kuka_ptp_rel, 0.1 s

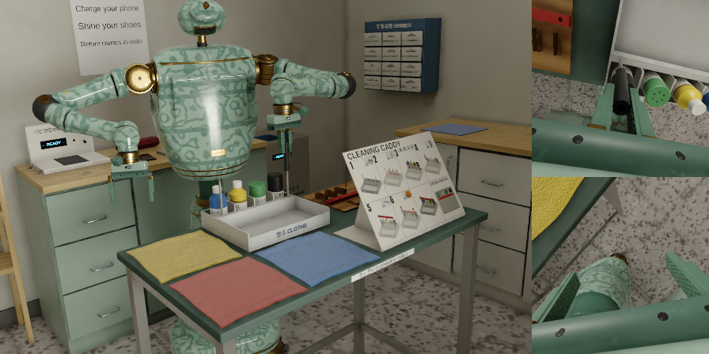R joints 13 80 -45 140 71 -87 103, 273 -333 114, 16 -4 -99, -29 -96 0, 110. L joints 77 48 -79 129 120 -119 135, 349 178 230, 1 1 -100, 26 -97 -1, 17. Torso joints 415. Base. Camera 1879 -486 610, -90 35 -27, 37 93 -5

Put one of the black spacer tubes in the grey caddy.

L: PTP_REL {A1 -0.13, A2 -0.02, A3 -0.02, A4 -0.07, A5 -0.18, A6 0.06, A7 -0.10}
L: GRIP(0.1)
